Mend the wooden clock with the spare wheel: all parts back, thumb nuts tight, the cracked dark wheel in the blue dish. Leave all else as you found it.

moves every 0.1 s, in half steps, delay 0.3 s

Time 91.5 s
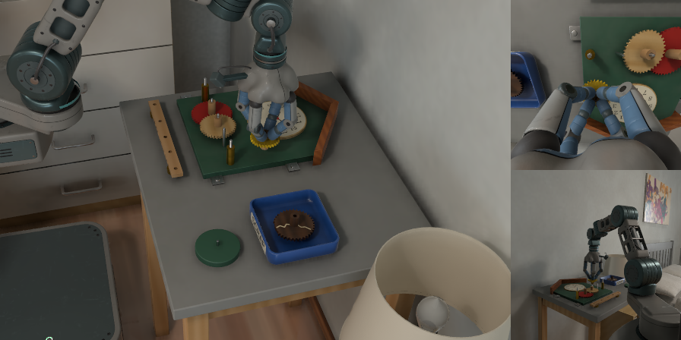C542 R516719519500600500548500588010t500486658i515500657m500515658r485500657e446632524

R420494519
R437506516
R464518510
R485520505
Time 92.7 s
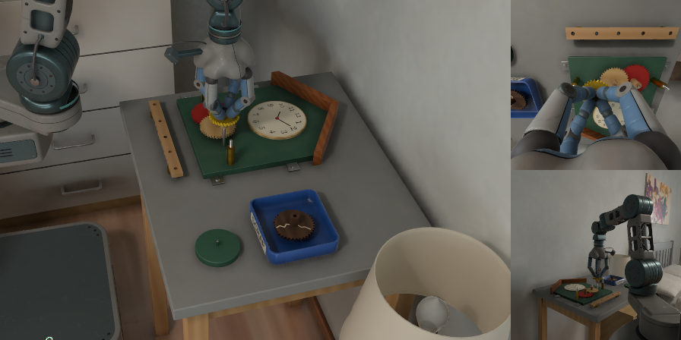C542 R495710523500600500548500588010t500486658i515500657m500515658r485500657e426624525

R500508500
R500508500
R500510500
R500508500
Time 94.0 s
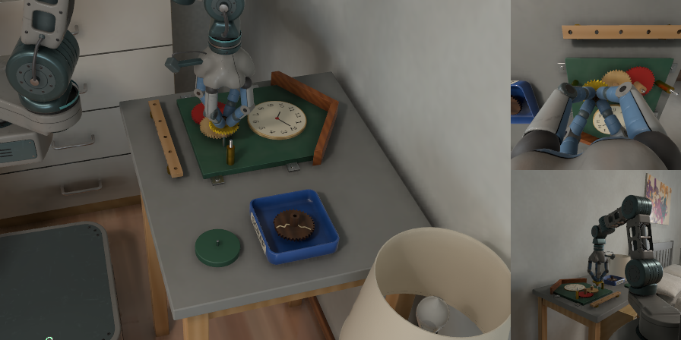C542 R495716523500600500547500588010t500486658i515500657m500515658r485500657e428624525

R500518500
R500510500t500508496i490500495m500487493r511500494
R500502500t500503499i497500498m500495498r504500498
R500498500t500499500i501500500m500501500r499500500
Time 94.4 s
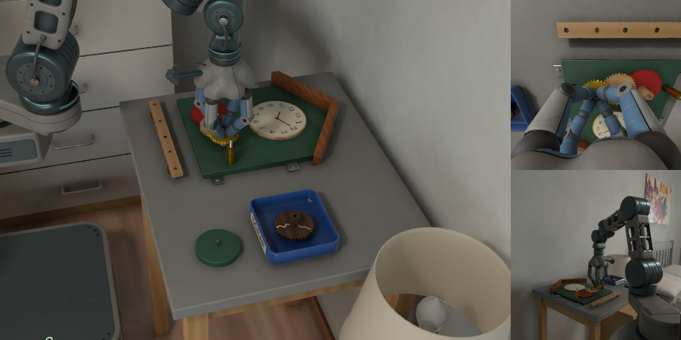C542 R495722523500600500547500588010t500486658i515500657m500515658r485500657e431625525

Rt500497500i503500500m500503500r497500500
Rt500495500i505500500m500505500r495500500
Rt500491499i509500500m500509499r491500500
Rt500493499i506500500m500507499r494500500
Rt500496499m500504499r497500500
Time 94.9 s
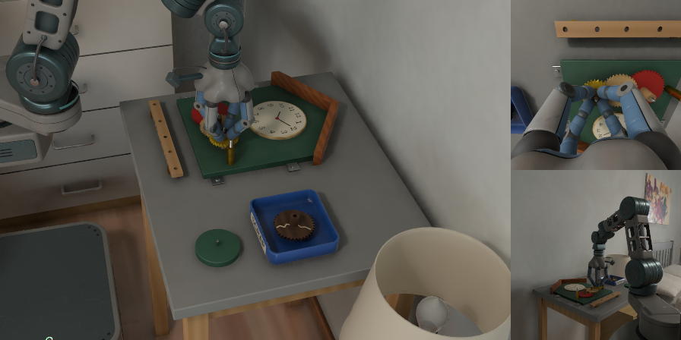C542 R495723523500600500547500588015t500483658i517500657m500517658r483500657e431625525

hold
R500488500t500489500i512500500m500511500r488500500
R500470500e487498494
R489454501
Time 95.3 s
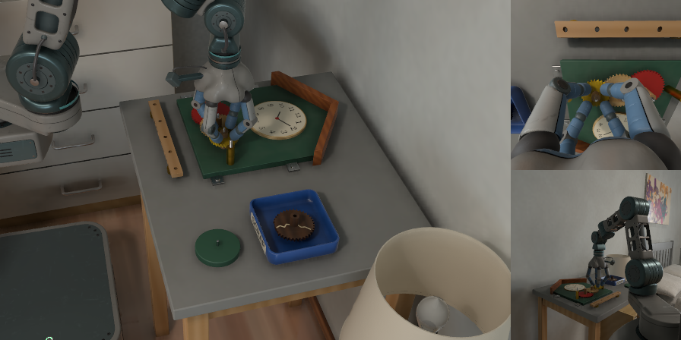C542 R495723523500600500547500588030t500476657i524500657m500524657r476500657e431625525

R469446504
R444456511m500502500
R420480517
R406498517
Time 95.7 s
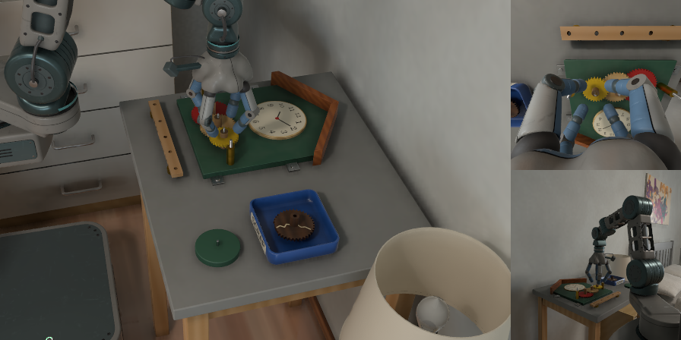C542 R494716523500600500548500588050t500465657i534500657m500534658r465500657e428624524

R403506517
R416520515
R440542510
R465550506
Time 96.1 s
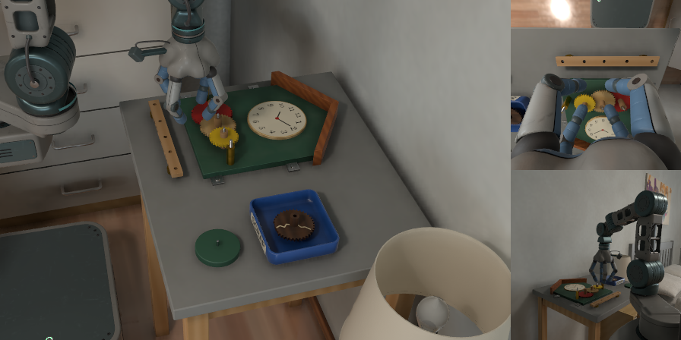C542 R477712527501600500548500588052t500465657i535500657m500535658r465500657e411622524

R485544502
R494528503
R499512501
hold
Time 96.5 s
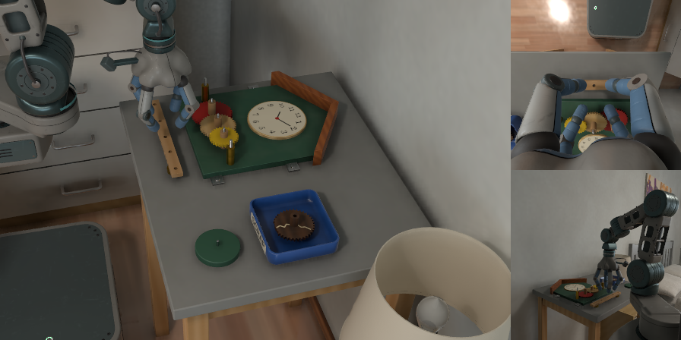C542 R465720528500600500548500588052t500465657i535500657m500536658r465500657e400623523

hold
R500522500t500501500i498500499m500497499r503500499
R500542500t500505498i491500497m500491497r509500497e529496494
R501544501t500501500i497500499m500497499r503500499e535496488
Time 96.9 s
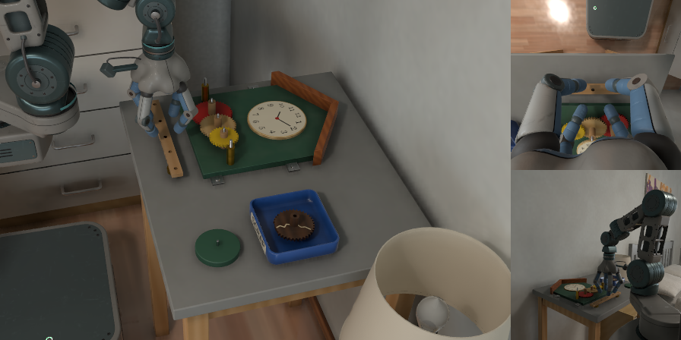C542 R465723529500600500547500588052t500465657i535500657m500536658r465500657e402623523

R500534500t500504499i493500498m500492498r507500498e528498487
R500520500t500502502i499500502m500499502r501500502e516500488
R500508500t500502501m500499502e507500493
R500502500t500503501i504500502m500499502r501500502e501500496
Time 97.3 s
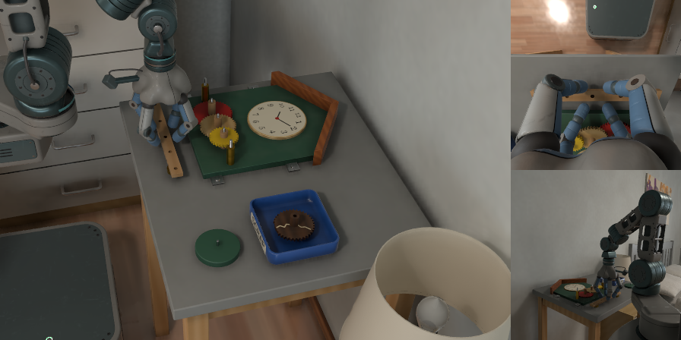C542 R465731529500600500547500588044t500467656i530500656m500530656r470500656e407622522

Rt500505500m500496501r504500501
Rt500505500m500495500r505500500
Rt500501500m500494500r506500500
Rt500504498i493500498m500493497r506500497
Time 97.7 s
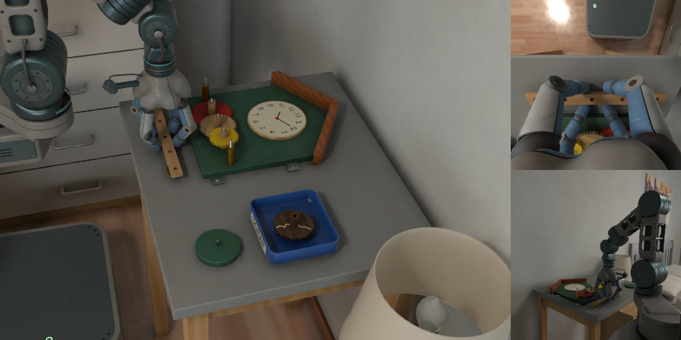C542 R465733529500600500547500588039t500471658i531500657m500528658r472500658e409622521

Rt500509496i485500495m500488494r513500494
Rt500513494i480500492m500484492r517500491
Ri483500493
Ri485500494m500486493
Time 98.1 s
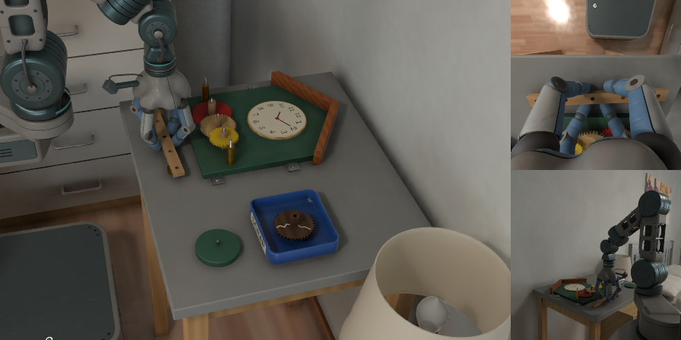C542 R465732529500600500548500588032t500473657i531500657m500523657r475500658e409622521

Rr516499492
Ri485499494r516499492
R500490500
R500472500e481500488
R501450501e469500483
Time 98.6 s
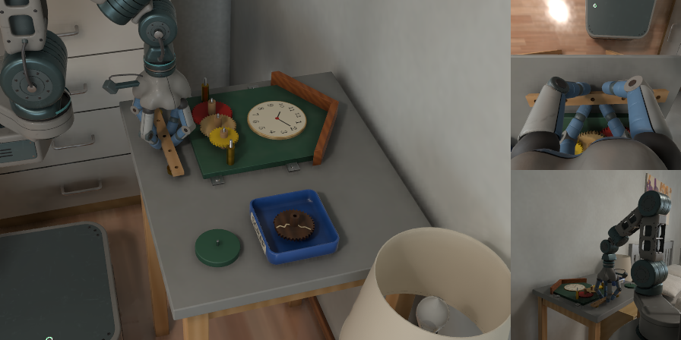C542 R465733529500600500547500588030t500474657i528500657m500522657r476500657e409622521

R504432501
R522430506500502500500i485499494r516499493
R547440513i485499494r516499493
R572460519499502501500i485498494r516498493
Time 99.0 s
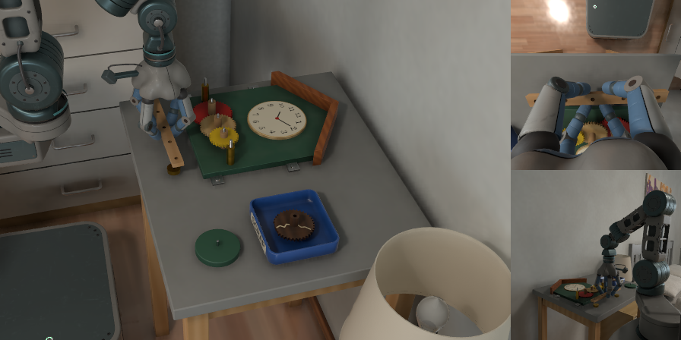C542 R465725529500600500548500588030t500474657i528500657m500522657r476500657e405622519

R585482523499504501500i485498493m499486493r516498492
R585496523500504500500i485498493m499486493r516498492
R576500520i485498493m499486493r516498492
R557506514501502499500i485498494m499486493r516498492
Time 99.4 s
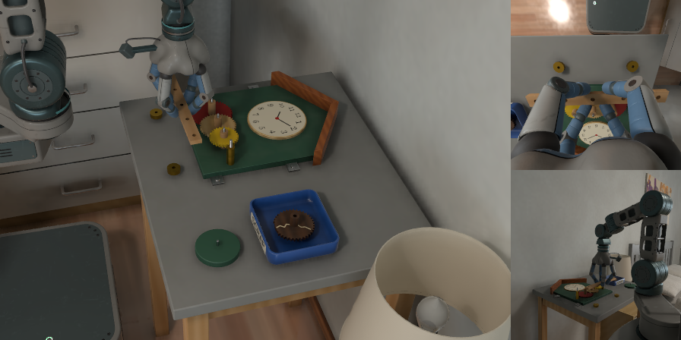C542 R476714532500600500549500587030t500474657i528500657m500523657r476500657e408622520

R534514510i486498494m499486493r516498492
R516516504i486498494m499486493r516498492
Ri485498494m498486493r516498492
Ri485497494m498486493r516497492
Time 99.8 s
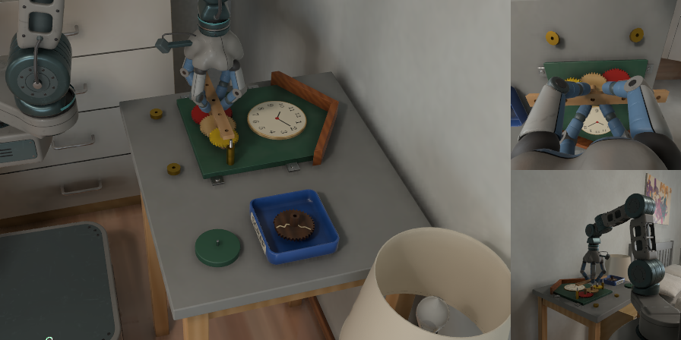C542 R491715536499600500551500586030t500474657i528500656m500523656r476500657e423623525

Ri485497494m498486493r516497492
R500500500i485497494m498487493r516497492
Ri485497494m498487494r516497493
R500502500i486497494m498487494r516497492
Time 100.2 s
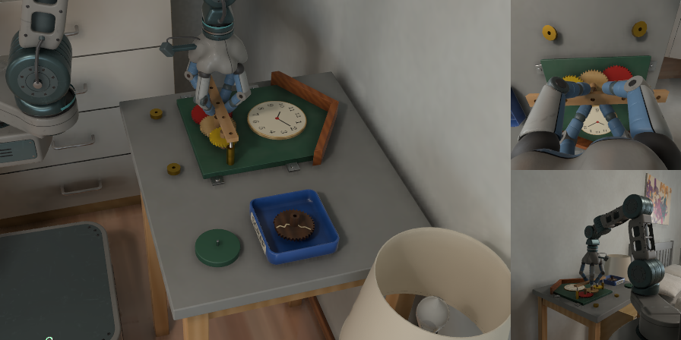C542 R492716536500600500551500586030t500474657i528500656m500523656r476500657e426624526

R500504500i486497494m498487494r516497492
R500506500i486497494m498487494r516497492
R500508500i486497494m498487494r516497492
R500510500i486497494m498487494r516497492
R500510500i486497494m498487494r516497492
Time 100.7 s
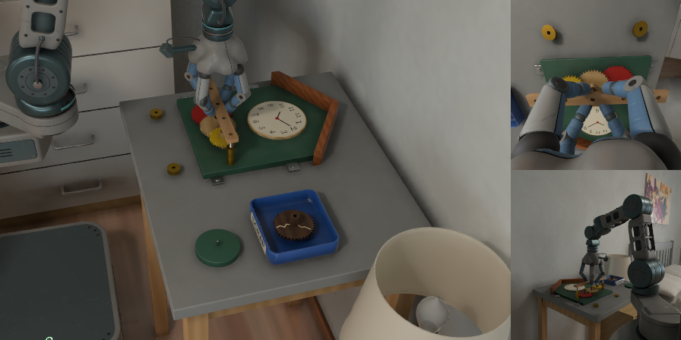C542 R492717536500600500551500586030t500474657i528500656m500523656r476500656e426624526

R500510500i486497494m498487494r516497492
R500510500i486497494m498487494r516497492
R500510500i486497494m498488494r516497492
R500510500i486497494m498488494r516497492
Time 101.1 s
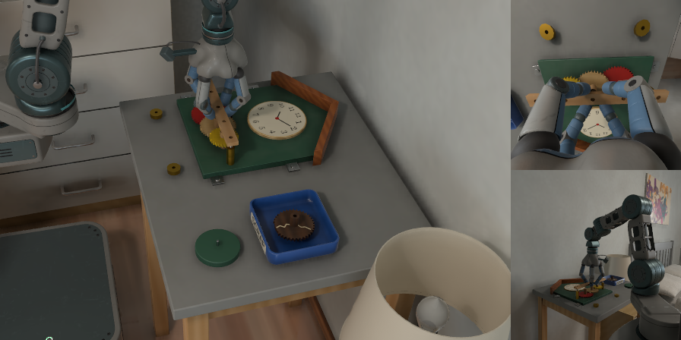C542 R492719536500600500551500586030t500474657i528500656m500523656r476500656e427624526

R500508500i486497494m498488494r516497492
R500506500i486497494m497488494r516496492
R500506500i486496494m497488494r516496492
R500508500i486496494m497488495r516496492
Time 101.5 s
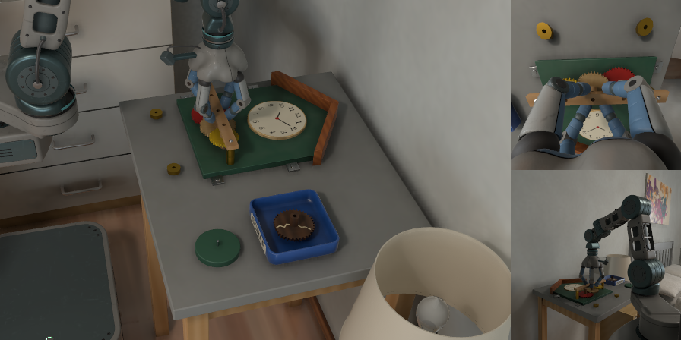C542 R492721536500600500551500586030t500474657i528500656m500523656r476500656e428624526

R500508500i486496494m497488495r516496492
R500508500i486496494m497488495r516496492
R500500500i487496495m497488495r516496493
Ri487496495m497488495r516496493
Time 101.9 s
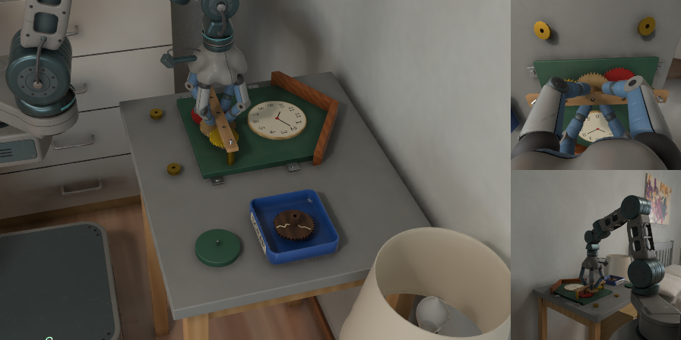C542 R492723536500600500551500586030t500474656i528500656m500523656r476500656e428625526

Ri487496495m497488495r516496493
Ri487496495m497488495r516496493
Ri487496495m497488495r516496493
Ri487496495m497488495r516496493
Rt500506497i493498497m498493497r509498496
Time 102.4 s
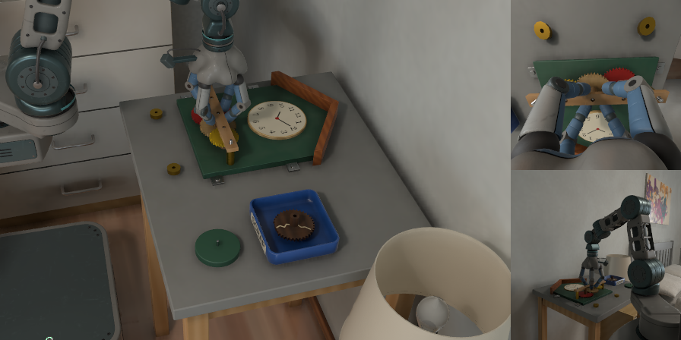C542 R492722536500600500551500586031t500474656i528500656m500524657r475500657e428625526

R500498500t500501500i499500500m500499500r501500500
Rt500498500i502500500m500502500r498500500
Rt500496500i504500500m500504500r496500500
Rt500493500i507500500m500510500r492500500
Rt500492500i509500500m500511500r490500500
Rt500495501i505500501r493500501
R500496500i500500501m500504501
R500478500500496500500
R497456497500492500500t500504500i496500500m500497500r505500500
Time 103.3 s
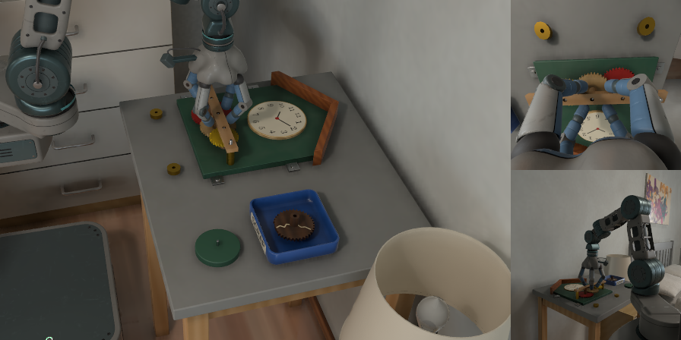C542 R492722536500600500551500586046t500467657i535500657m500532657r468500657e428625526

R482448478500490500500t500505500i495500500m500495500
R467454453499486501500t500505500i495500500m500495500r506500500
R451472429499484501500t500501500i499500500m500499500r501500500
R439490415500484500500t500504499i494500498m500494498r507500498
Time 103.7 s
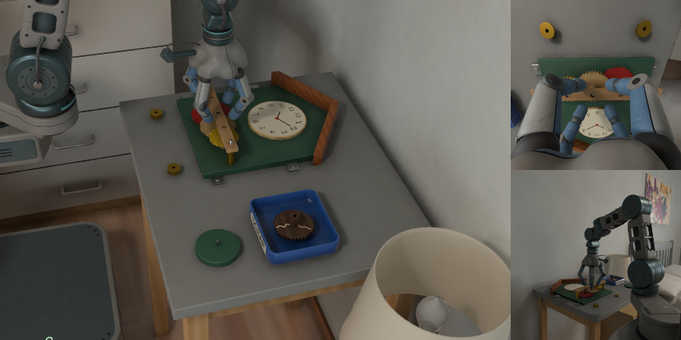C542 R492719536500600500549500587053t500465658i536500657m500536658r464500658e426624526

R435506411500482500500t500501500i498500500m500498500r501500500
R438518414500480500500t500503499i495500498m500495498r505500498
R453544433499482501500t500499501i501500501m500500501r498500501
R468564455499484501500i501500501m500501501
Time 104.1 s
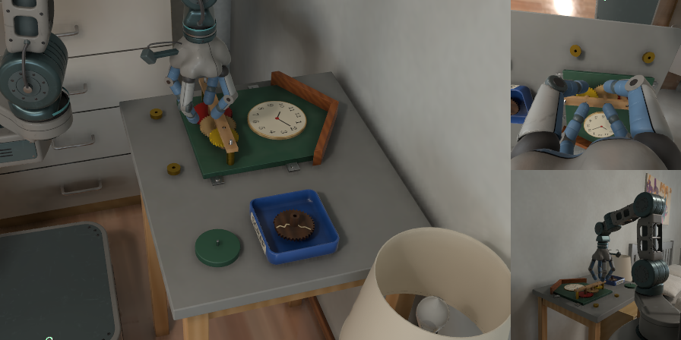C542 R484711525500600500540500592043t500469657i531500657m500532657r470500658e414623519

R485564478499488501500
R495550493500494500500
R500526500500498500500
R500508500
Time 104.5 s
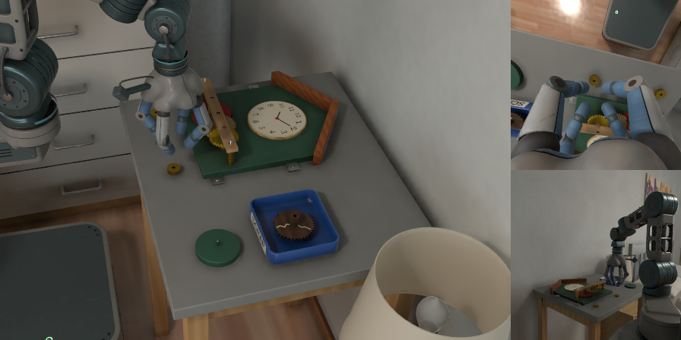C542 R472720508500600500526500597039t500471658i529500657m500529657r472500657e408622514

R500500500
hold
hold
R500516500t500503499i497500499m500497499r503500499
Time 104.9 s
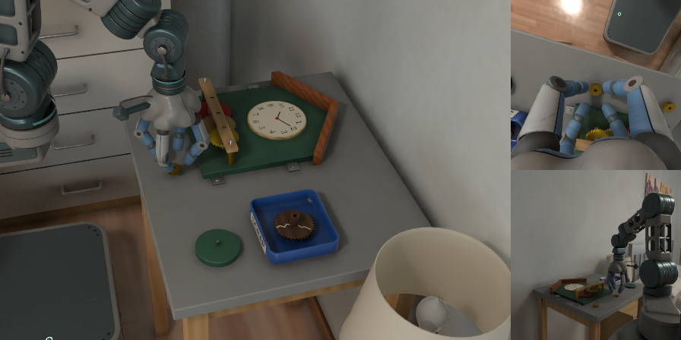C542 R471726507500600500523500597040t500470658i530500658m500530658r471500658e411623513

R500532500t500507498i492500497m500492497r508500497
R500536500t500503499i497500499m500497499r504500499
R499528499t500505498i493500497m500493497r507500497
R499516499t500503501i499500502m500499502r502500502
R500508500i499500502m500499502r501500502
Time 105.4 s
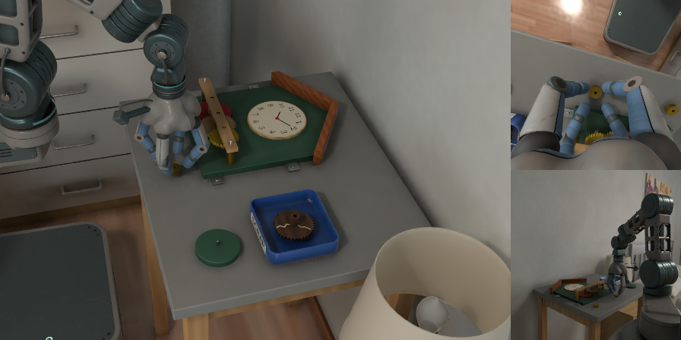C542 R471730507500600500523500597035t500473657i527500657m500527657r473500657e413623513

Rt500502501i500500502m500500502r501500502
R500500500t500504501i496500501m500496501r504500501
Rt500505500i495500500m500495500r505500500
Rt500500499i495500500m500498500r501500500
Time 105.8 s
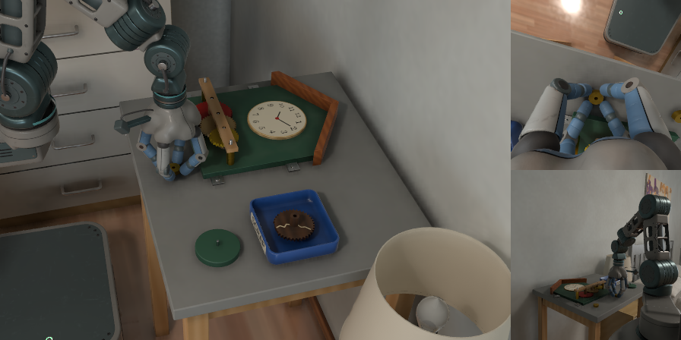C542 R471734507500600500523500597027t500478657i523500657m500523657r478500657e416623513

Rt500503498i495500498m500495498r505500498
Rt500507496i490500494m500489494r511500494
Rt500511495i485500492m500484492r517500491
hold
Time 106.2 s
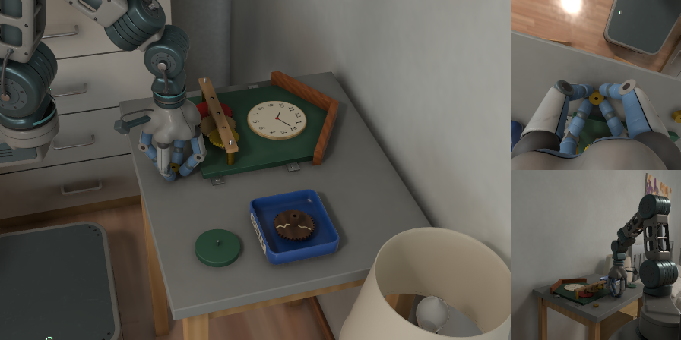C542 R471734507500600500523500597024t500480658i521500658m500522658r479500658e416623513

hold
R500480500500486500500
R500456500500470500500
R503432500500456500500
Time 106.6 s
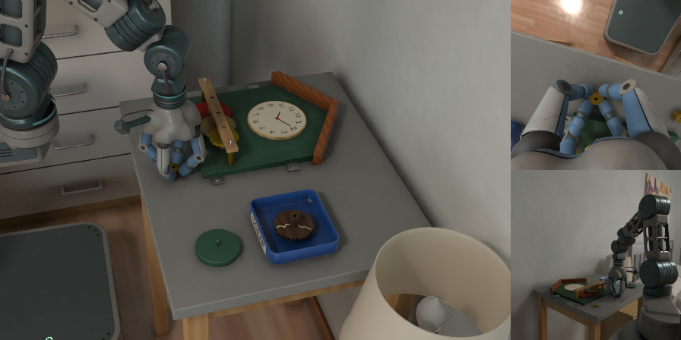C542 R471734507500600500523500597021t500481657i520500657m500521657r480500657e416623512

R511420502500442500500
R534422507500428500500
R557434509500418500500
R581460512500420500500
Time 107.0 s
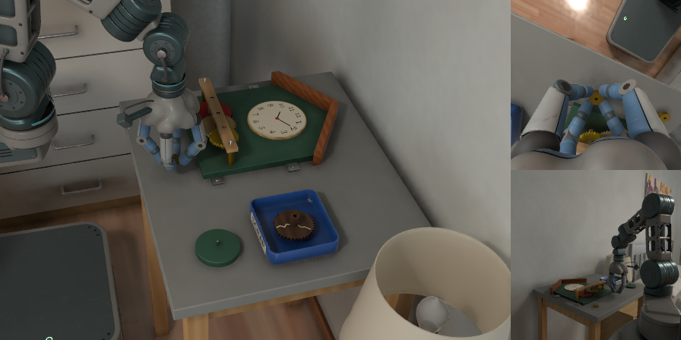C542 R471726507500600500504500600021t500481657i520500657m500521657r480500657e410623512

R593484514500426500500
R587498514500436500500
R573504512500444500500
R547512508499460499500
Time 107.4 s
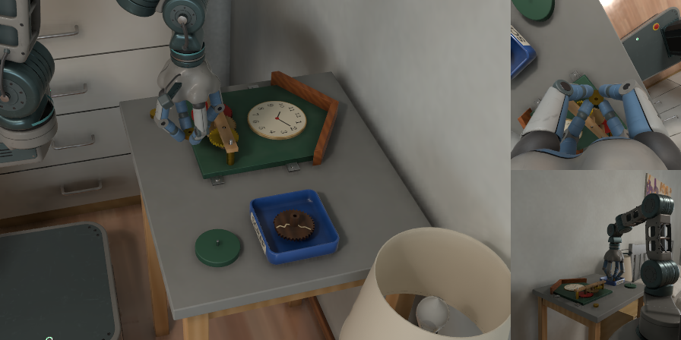C542 R480713508500600500456500590021t500481657i520500657m500521657r480500657e414623513

R526520504499474499500
R510514501500486497500
R503506500
hold
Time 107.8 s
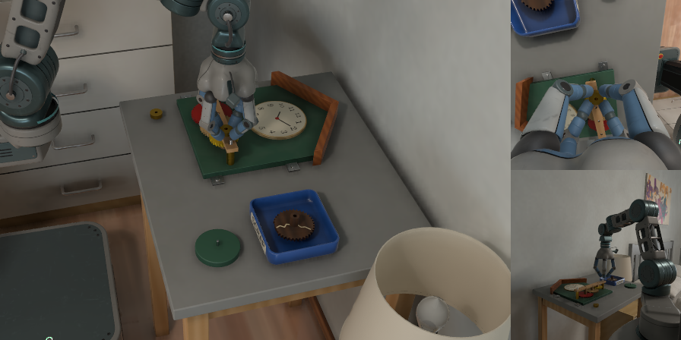C542 R498713511499600500420499560021t500481657i520500657m500521657r480500657e429627514

hold
hold
hold
R500502500
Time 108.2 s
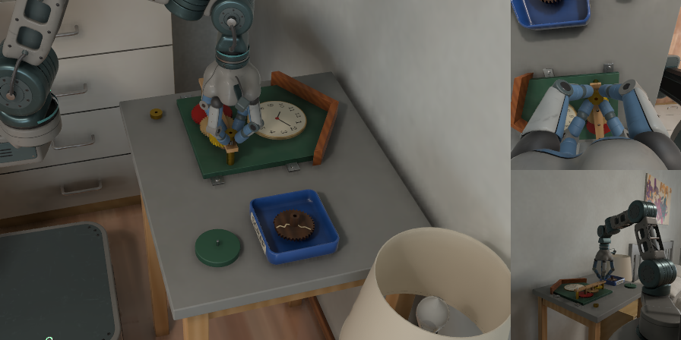C542 R499715511500600500416500555021t500481657i520500657m500521657r480500657e430627514

R501504499
R501506499
R500504500
R499504501
R500504500
R500506500
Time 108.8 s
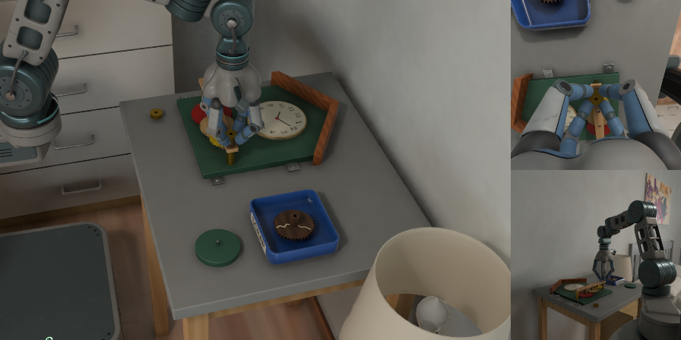C542 R499716511500600500417500555021t500481657i520500657m500521657r480500657e430628514

R500506500
R500506500
R500508500
R500508500
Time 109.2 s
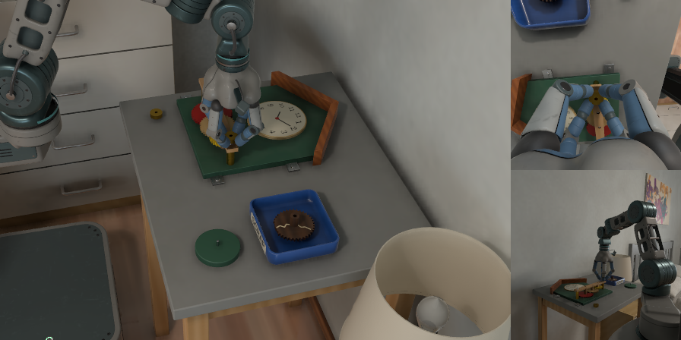C542 R499717511500600500417500555021t500481657i520500657m500521657r480500657e431628514

R500500500
hold
hold
Rt500509496i485499492m500485492
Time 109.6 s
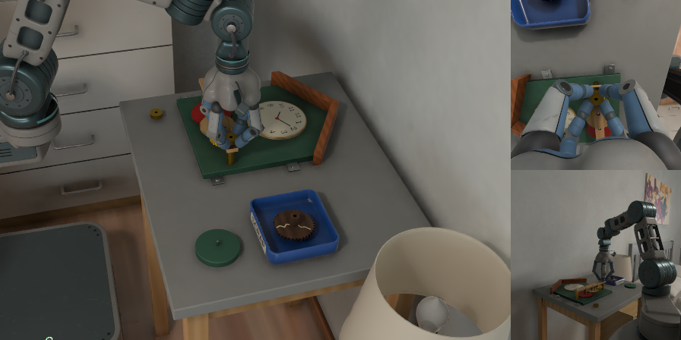C542 R499718511501600500417500555021t500481657i520500657m500520657r480500657e431628514

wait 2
R500500500500550500500t500510496i484499492m500484492r516499492
R500500500500598500500i483499491m500482491r518499491
R500500500500618500500t500511495i482499491r518499491
R500500500500620500500i482499491r518499491
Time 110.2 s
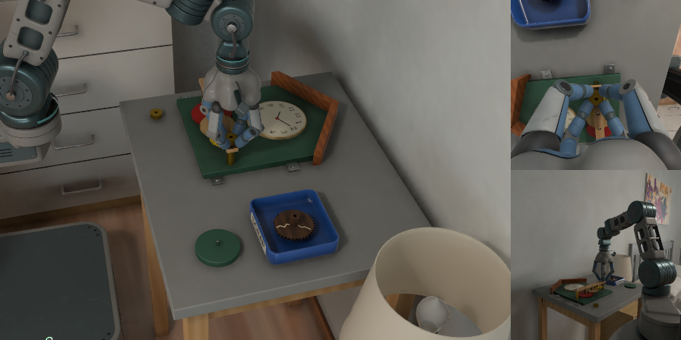C542 R499718511500600500417500555021t500481657i520500657m500520657r480500657e431628514

R500500500501620501500
R500500500501620501500
R500500500500620500500
R500500500499620501500
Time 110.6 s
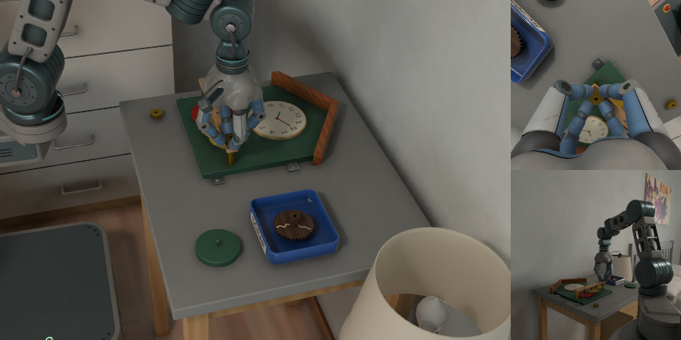C542 R499718511500600500480500598021t500481657i520500657m500520657r480500657e431627516

R500500500500620500500
R500500500500620500500
R500500500500620500500
R501500499500620500500e503498508
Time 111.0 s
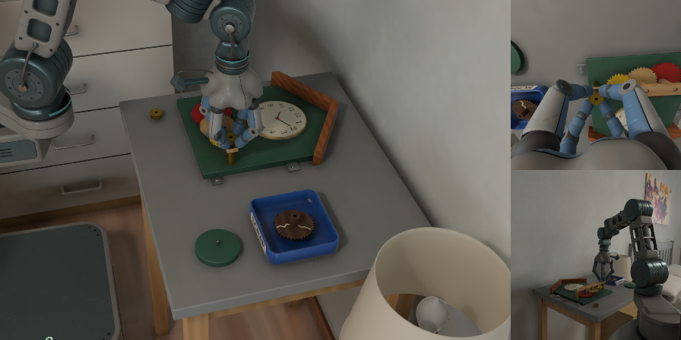C542 R499718511500600500562500578021t500481657i520500657m500520657r480500657e432626519

R500500500500620500500
R500500500500620500500
R500500500500620500500
R500500500500620500500
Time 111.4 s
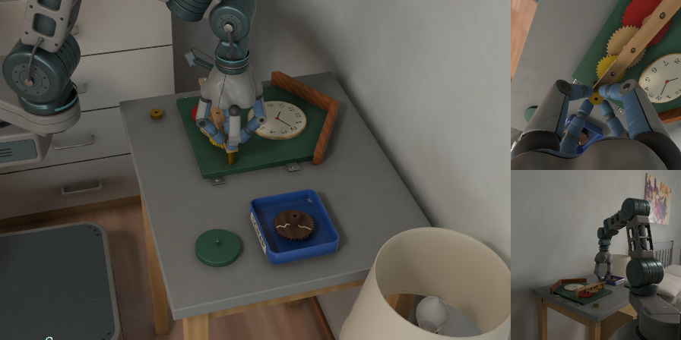C542 R499718511500600500600500502021t500481657i520500657m500520657r480500657e433626522

R501500499500620500500
R501500499500620500500
R500500500500620500500
R500500500499620499500
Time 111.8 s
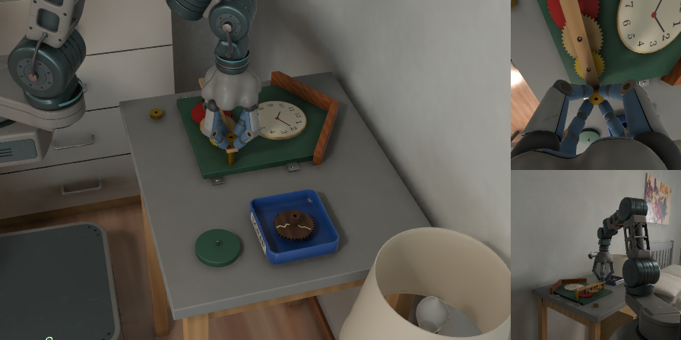C542 R499718511500600500565500424021t500481657i520500657m500520657r480500657e434625525

R500500500499620499500
R500500500500622500500
R501500499500622500500i482499491m499482491r518499491e503502511
R500500500500614500500t500508496i486499493m500487493r514499493
